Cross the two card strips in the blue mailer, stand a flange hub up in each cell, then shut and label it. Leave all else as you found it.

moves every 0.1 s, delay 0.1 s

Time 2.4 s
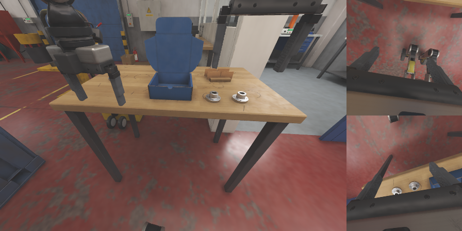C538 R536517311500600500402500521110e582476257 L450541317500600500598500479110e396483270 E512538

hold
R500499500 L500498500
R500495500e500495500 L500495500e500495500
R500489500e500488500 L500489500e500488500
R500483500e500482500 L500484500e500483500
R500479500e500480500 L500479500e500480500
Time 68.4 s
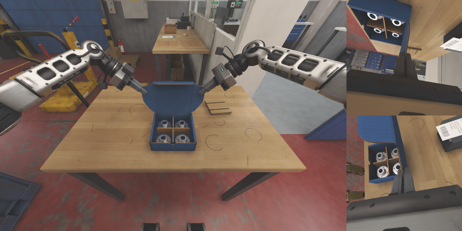C545 R528570354429571500501500600003e600532290 L470570355570571500500500600002e400541291 E500545

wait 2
R500500500500502500500 L501499499500499500500
R500500497500510500500 L501500497500490500500
R500500495501520500500 L501500494501480500500e476496481
R499500493501525499500 L501500492501475500500
R498501493500527500500e518486482 L502500493500474500500
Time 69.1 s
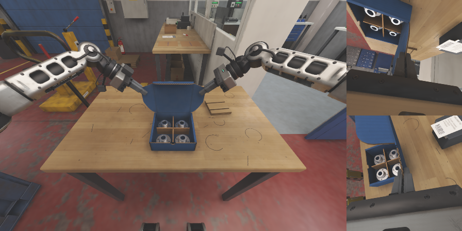C545 R528570353430571511515500599002e605531286 L470570354570571511485500599002e394541287 E500545

R497501494499527500500 L503500494499474500500
R497501493499526500500 L503500493499474500500
R496501494499526499500 L504500493499474500500
R496501494499526499500 L505500494499474500500
R495501495498526499500 L505500495499474500500
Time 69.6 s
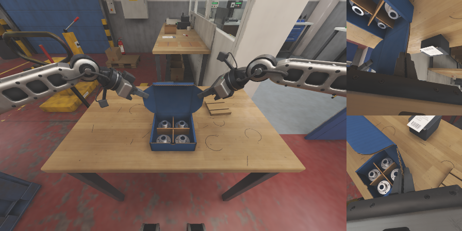C545 R526570350443570543560499580002e611524279 L472570350557570542441499581002e386538279 E500545

R494501495498526499500 L506500496499475501500
R494501496498526499500 L506500496499475501500
R493501497499526500500e480496519 L507500497499474500500
R493501497499526500500 L507501498499474500500
R493501498499526500500 L507500499499474500500
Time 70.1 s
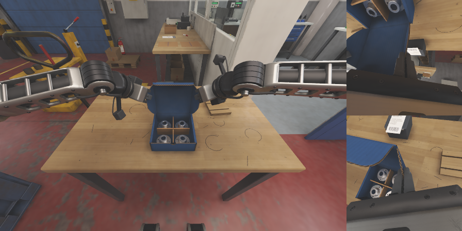C545 R523570347469570564590500544002e606521284 L475570347532570564411500545002e391538284 E500545

R493501499499526500500 L507500499499474500500
R493501499499524500500 L507500500499476500500
R495501500499515500500 L505500500500485500500
L501500501500496500528
L497501501499511500500
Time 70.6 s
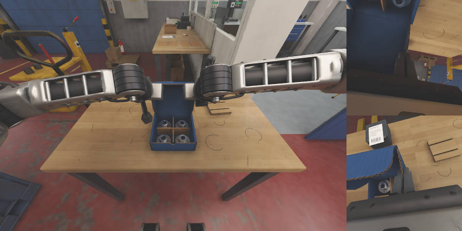C545 R520569346497570571600500504002e592519295 L478569346504570571400500505002e405539295 E500545

L493501502499523501500e470495480
L490501502500529501500e463493473
R499501500500501500500 L490500502500532500500
L487501494500534499500
L481501488500535499506
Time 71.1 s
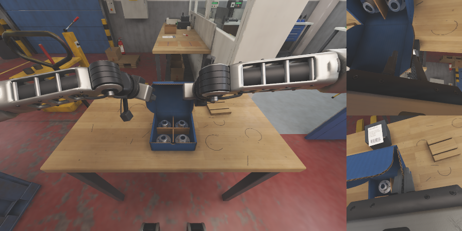C545 R520569346498570571600500503002e591520295 L475570347529571564410499543030e392537285 E500545

L476500493500533500500
L474499503500529500508
L476499515500526500500
L480500527500524500500
L493500531501522499500
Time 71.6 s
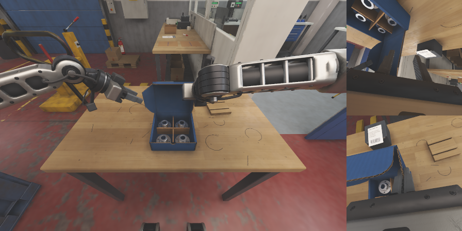C545 R520569346498570571600500503002e591520295 L463570347559571538446500584044e381536273 E500545

L509500526501519499500
L520500513500519500500
R500501500 L523500499500520501500
L523500490501522501500
L524500487501524500500
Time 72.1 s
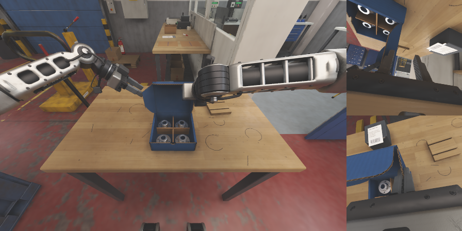C545 R519569346498570571600500503002e591520295 L467570356570571513481501598044e393539286 E500545

L525500489500524500500
L524500493500522500500
L517500496500516500500
L509500498
R500501500499500500500 L503501500500501500500
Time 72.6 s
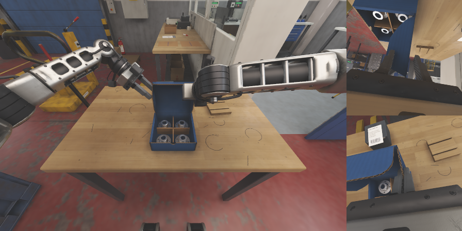C545 R520569346498570571600500503002e591520295 L478570352569571486520500598044e407539296 E500545

hold
R500501500499500500516
R497501499499494500500e505497497
R493501497499484500513
R491501493500474500500 L501501497504499500500
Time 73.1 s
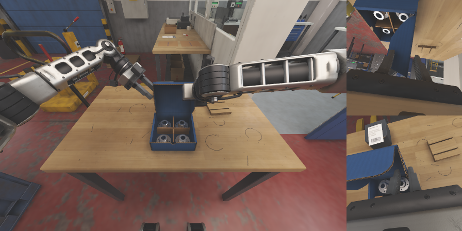C545 R519570346496571571600500506019e592519295 L479570351569570485522500598044e408539296 E500545

R493502488501467500500 L501502491509499500500
R497505482502462500500e537503471 L500504485515499500500
R500508477503460499500e536502468 L500506481519499500500
R502510476503463499500e527500472 L500506481520499500500
R502511479503467499500e517494479 L501508482518499500500
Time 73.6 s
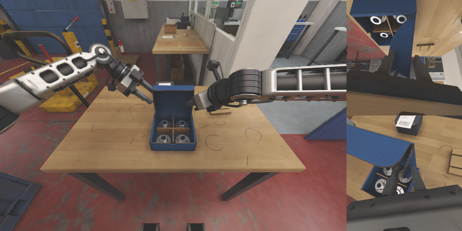C545 R517572339457569558579498561030e607521283 L479571346569572500521480596044e397541289 E500545

R502511482504470499500e509491486 L500508484517500500500
R502512485504473498500e506496491 L500510484517501500500
R502512488504475498500e505506495 L500510486516500500500
R502512488503475498500e506520496 L500511486515500500500
R503514487504474497500e504527498 L500513486517500500500
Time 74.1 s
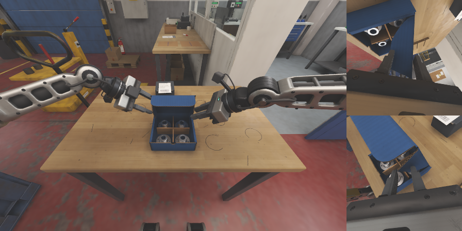C545 R519578329435568533538491592030e614520275 L479575337569568524521450584045e386543278 E500545

R504519486505471496500 L499518484521500500500
R504521487505474497500 L498520484524500500500
R503521489504483498500 L498522486524500500500
R506513492504492499500 L499517489519500500500
R514495494 L500509494
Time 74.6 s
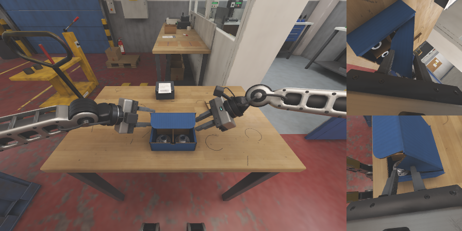C545 R521587323429570509496483598030e615531274 L478584330569554548521422559045e379548265 E500545

R514479495502500495500 L500502499503500500500
R503469493504501486500
R487467492507502479512
R476468493510504477500
R469474493511507478500e460452534
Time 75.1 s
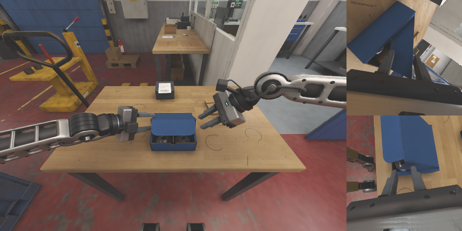C545 R523577319442580514491477597042e615523273 L478586328569549552521417551045e378551262 E500545

R464481492512509479500
R461488491513511479500
R461492488513513480500
R467496488512514482500
R479504496510513487500
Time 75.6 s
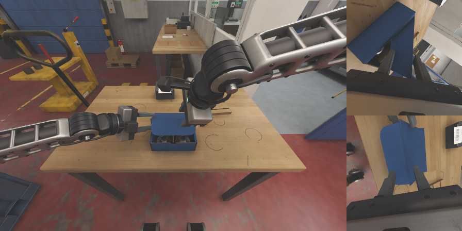C545 R503567314486589542495457590042e575495294 L478586328569549552521417551045e379550262 E500545

R491512504506509492500
R499519509502504496500
R500519510
R500511506
hold
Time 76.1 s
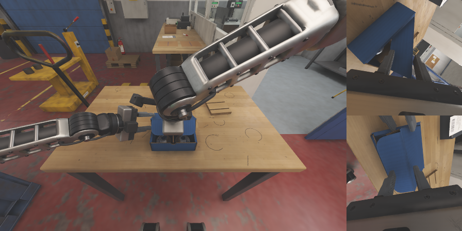C545 R499574316500587550500450587042e564496297 L478586328569549552521417551045e378550262 E500545

hold
hold
R500507503
R501514507
R501517508
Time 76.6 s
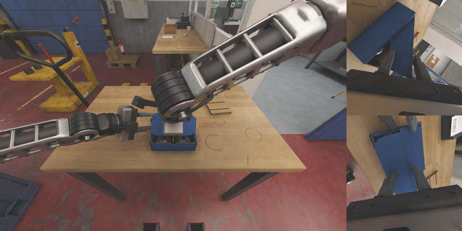C545 R499576317500587550500450587042e564497298 L478586328569550552521417551044e378550262 E500545

R501518506e496507504 L499499498
R500519503 L491492492
R500519500 L480485485
R500519498 L472480480
R500520498 L471479478
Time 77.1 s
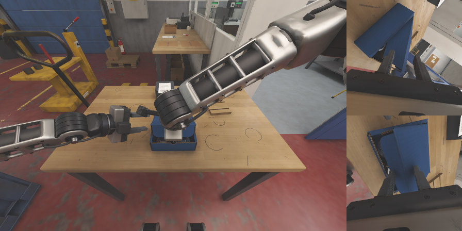C545 R499585319500587550500450587042e561502300 L472582324569550552521417551044e375546258 E500545

R500519497 L481486486
R501518496
R501511493
R501504490500500500500
R500506490
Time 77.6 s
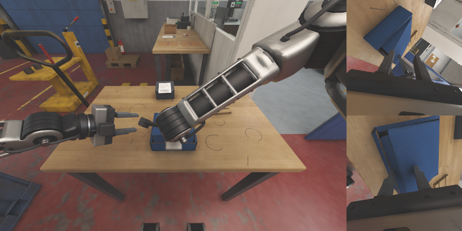C545 R499593316500586550500450586042e559507302 L466577319569549552520417552044e371538247 E500545

R500512493
R500516496 L500500500
R500515498
R500514499
R500514499
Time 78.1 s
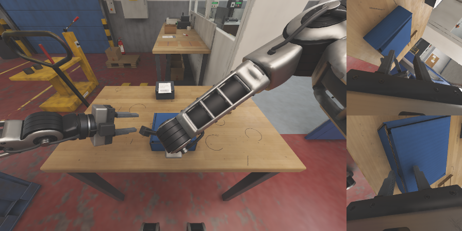C545 R499599314500586550500450586042e557511303 L466577319569549552521417551044e371538247 E500545

R500510499
R500501499
R500485496e501487497
R502472495499500500500e507477494
R511469501494500500500
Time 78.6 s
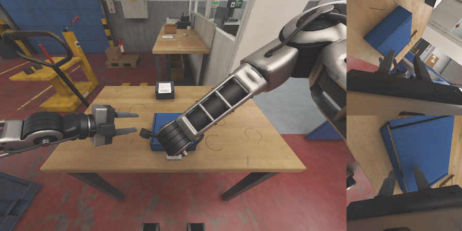C545 R499597312500587550500450587042e557509303 L466577319569549552520417551044e371538247 E500545

R521474511487500500500
R531483523485500500500
R538490531485500500460
R541494535486500500460
R542494535486500500470
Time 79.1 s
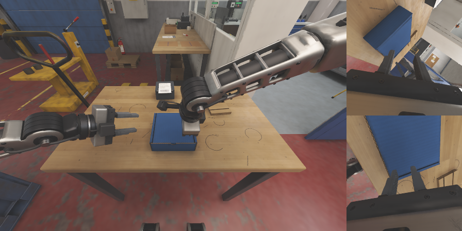C545 R514588322500596529500471596015e576505298 L466577319569549552520417551044e371538247 E500545

R542494534485500500500
R540493533485499500500
R534493528487499500500
R527494521489499499500
R515496512494500499500
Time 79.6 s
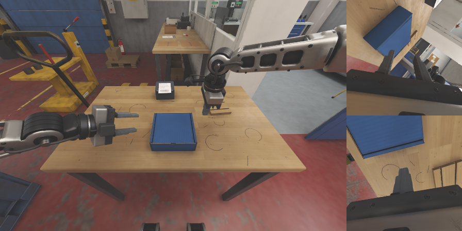C545 R534585339499600503500497600000e589510294 L466577319569549552521417551044e371538247 E500545

hold
hold
hold
R500500500 L502503514502501500478
L504507529505502499500
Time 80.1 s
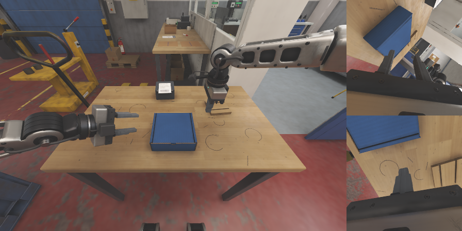C545 R536584341500600500500500600000e589511295 L466577319569549552521417551044e371538247 E500545

L507510542507503498500e511512531
L508511550508503498500
L509510554508502497500
L509510554507501496500
L510510554507500496500
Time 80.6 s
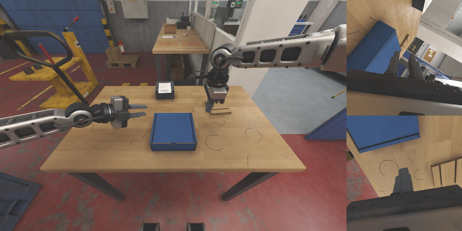C545 R536584341500600500500500600000e589511294 L470583344574539555519410539022e377544263 E500545

L511512554507498495500
L513513554507496495500
L515513554507494495500
L520514552507491494500
L523517547507487494500
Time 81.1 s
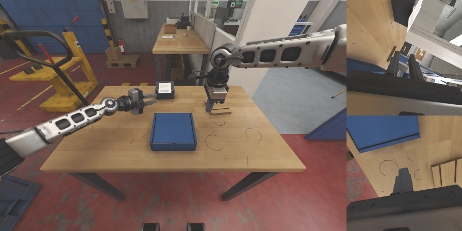C545 R536584341500600500500500600000e589511294 L478589372574525563509404528022e395563277 E500545

L523517537506485496500
L519514527505485498500
L511507515503490499500
hold
hold
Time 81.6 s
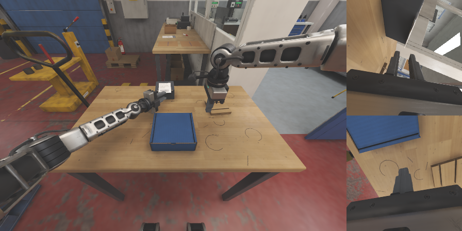C545 R536584341500600500500500600000e589511294 L487595387560516578499402521022e413571286 E500545

hold
L500499511
L499500522
L498503524
L497502521
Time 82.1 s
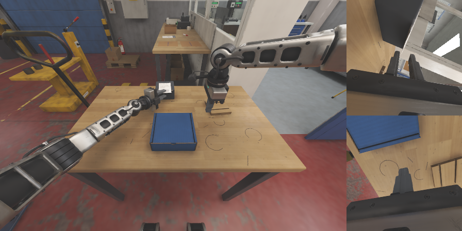C545 R536584341500600500500500600000e589511294 L487595393560516578499402521022e420576286 E500545

L498500513
L500500505
hold
hold
hold
L500500500500500500478
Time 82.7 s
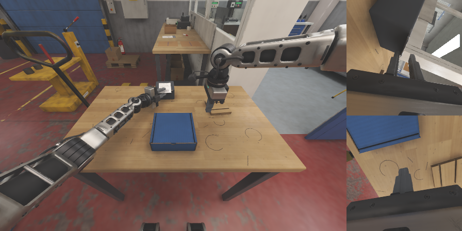C545 R536584341500600500500500600000e589511294 L487595397560516578499402521022e428577287 E500545

hold
hold
hold
L500499499
L500492497
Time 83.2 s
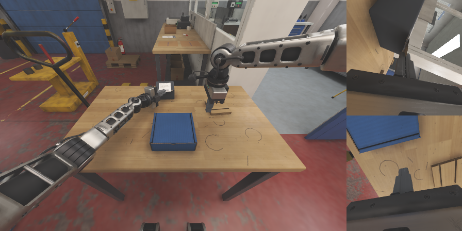C545 R536584341500600500500500600000e589511294 L487595397560516579499402521000e428577287 E500545

L500485494
L500480493
L501479493
L502481493501501500500
L502483492
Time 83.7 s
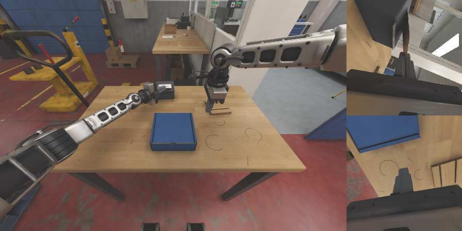C545 R536584341500600500500500600000e589511294 L487586394560516579499402520000e418569290 E500545

L502485491
L501488481
L505496465
L507502454499501501500
L508504451
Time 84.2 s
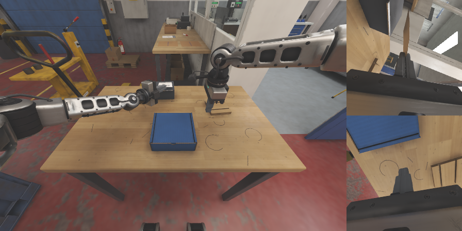C545 R536584341500600500500500600000e589511294 L488581383560515578498402520000e407547295 E500545

L509503451
L510503452500502500500
L510503451
L510502451500502500500
L510501451e493499495
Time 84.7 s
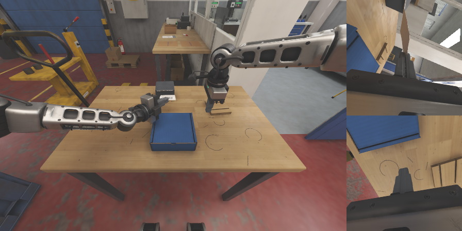C545 R536584341500600500500500600000e589511294 L492582357562516577499402521000e399542291 E500545

L509502452e496503496
L509502452500502500500e498506496
L509502452e499508497
L509502452
L509502452500501500500
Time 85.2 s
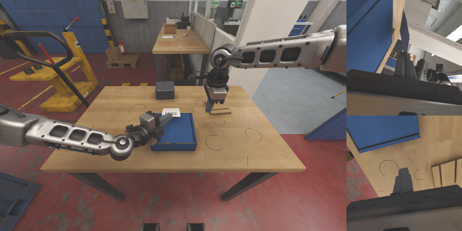C545 R536584341500600500500500600000e589511295 L497583331563516576500402521000e397543288 E500545

L507501465
L503500484
hold
hold
hold
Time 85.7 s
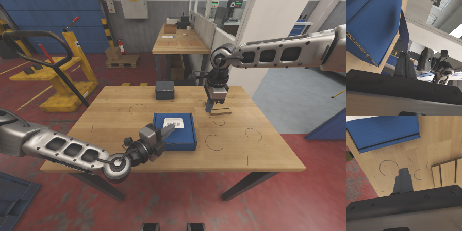C545 R536584341500600500500500600000e589511294 L499583319564516575500402521000e397548288 E500545

hold
hold
L501500501
hold
hold
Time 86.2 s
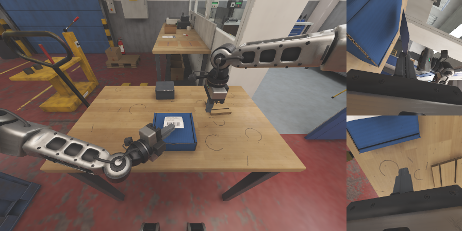C545 R536584341500600500500500600000e589511294 L499583319564516575500402521000e398548288 E500545

hold
L500507502
L500513505
L500515505
L500514504
L500515503
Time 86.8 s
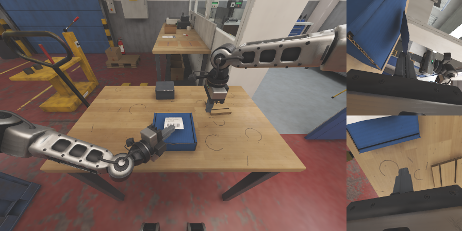C545 R536584341500600500500500600000e589511294 L499588321564516575500402521000e398550288 E500545

L500515502
L500509501
L500503500500500500512
hold
hold
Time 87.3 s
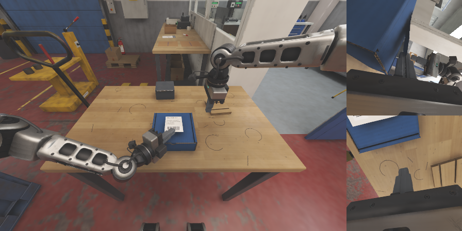C545 R536584341500600500500500600000e589511294 L499593322564516575500402521000e399553287 E500545

hold
R497501500
R480504501
R461508503e469501515
R451510503 L499500500
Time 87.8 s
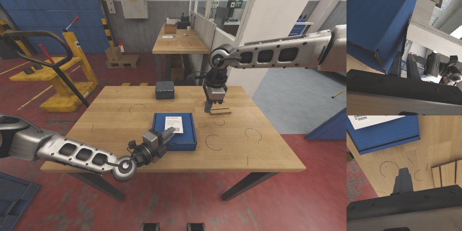C545 R533584341500600500500500600000e587511296 L499593322564516575500402521012e399553287 E500545

R450510503 L499500498
R451510503 L500499490
R452510503 L499498482
R459514502 L492494480
R470519502 L484489483500500500503
